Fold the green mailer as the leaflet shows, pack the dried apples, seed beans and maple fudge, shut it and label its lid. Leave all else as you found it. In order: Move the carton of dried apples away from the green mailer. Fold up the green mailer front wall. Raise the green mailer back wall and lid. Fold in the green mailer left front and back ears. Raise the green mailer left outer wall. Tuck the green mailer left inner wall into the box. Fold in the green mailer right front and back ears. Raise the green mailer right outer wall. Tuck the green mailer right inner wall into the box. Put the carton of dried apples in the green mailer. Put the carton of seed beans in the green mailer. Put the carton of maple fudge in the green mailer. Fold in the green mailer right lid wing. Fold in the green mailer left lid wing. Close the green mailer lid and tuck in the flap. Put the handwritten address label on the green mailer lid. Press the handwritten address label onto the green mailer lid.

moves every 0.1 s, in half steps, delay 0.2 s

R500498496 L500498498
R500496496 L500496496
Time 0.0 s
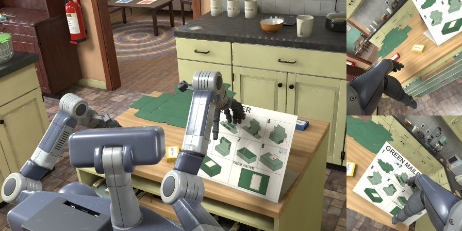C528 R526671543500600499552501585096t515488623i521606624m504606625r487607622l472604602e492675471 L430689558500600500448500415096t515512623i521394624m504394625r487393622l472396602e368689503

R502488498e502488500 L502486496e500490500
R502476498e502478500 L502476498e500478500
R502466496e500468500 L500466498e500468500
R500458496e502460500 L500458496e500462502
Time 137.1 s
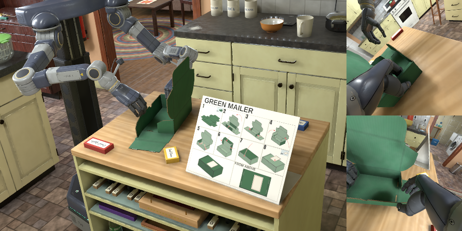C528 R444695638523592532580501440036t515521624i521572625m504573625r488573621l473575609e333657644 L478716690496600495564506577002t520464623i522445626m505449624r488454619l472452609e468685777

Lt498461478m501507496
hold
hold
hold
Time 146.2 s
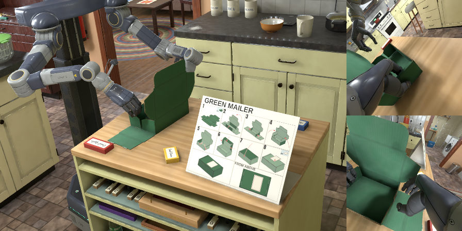C528 R440694638526592530578498438037t516521624i521573625m504572625r488573621l473575609e329658646 L478716690495600495584506554001t521463622i522444626m508448624r488453619l472452609e471678770

hold
hold
R503502503
hold
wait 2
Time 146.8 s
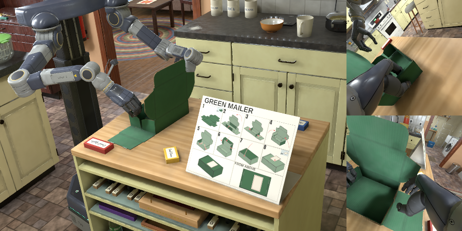C528 R440694638526592530578499438037t516521624i521573625m504572625r488573621l473575609e329659646 L478716690495600495584507554001t521463622i522444626m508448624r488453619l472452609e471678770

R477486481507502493500 L498530507
R454474461515502489500 L498526507
R443470452518500487500 L497524506
R444470454518500487500e458512519 L497520506
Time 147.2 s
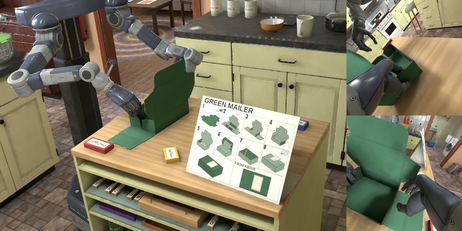C528 R439693637528591532578499437037t516521624i521573625m504572625r488573621l473575609e327659647 L478716690495600495584507554001t521463622i522444626m508448624r488453619l472452609e471678770

R444470454518502487500e465512518 L498518507501498501500
R447470454518502487500e474512516 L500516508497500503500
R448476455518500487500e482514513 L501516510491500508500
R452482457518500487500e491514511 L502516511488498511500
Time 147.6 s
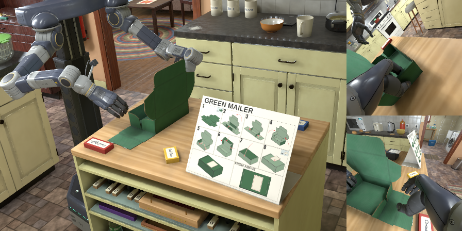C528 R427686627537582543577499436037t516521624i521573625m504572625r488573621l473575609e317663651 L478716690495600496584507554001t521463622i522444626m508448624r488453620l472452609e471678770

R462496459521500484500e499522511 L504516513487498512500
R472508463521500481500 L504516513485500513500t501462478i497528486
R482524465522500483500 L505516514485500513500
R489536467522500483500 L505516514485500513500
